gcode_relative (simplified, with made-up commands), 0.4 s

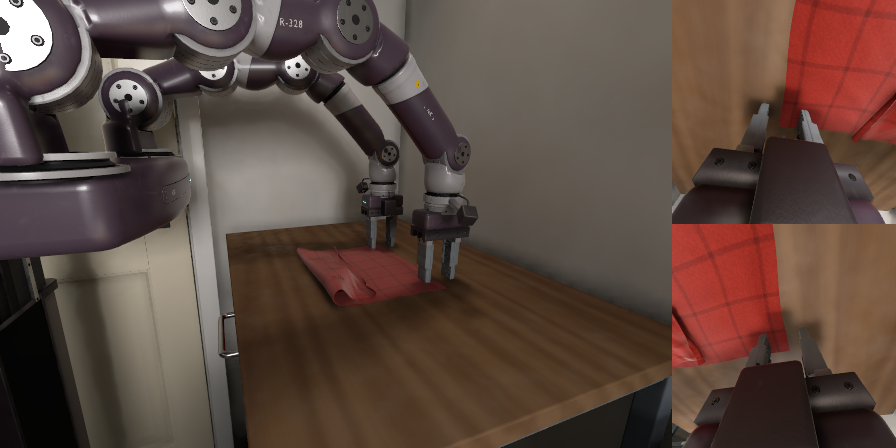R 584 -73 901, -1 0 -100, 100 2 -1, 42. L 579 160 896, 0 0 -100, -100 -3 0, 42. Base. Camera 227 -560 1141, 30 92 -24, 95 -31 -1

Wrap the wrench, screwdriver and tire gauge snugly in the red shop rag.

T1 G91 G1 X-0.5 Y-0.5 Z-11.6
T2 G91 G1 X-0.8 Y-0.1 Z-5.8
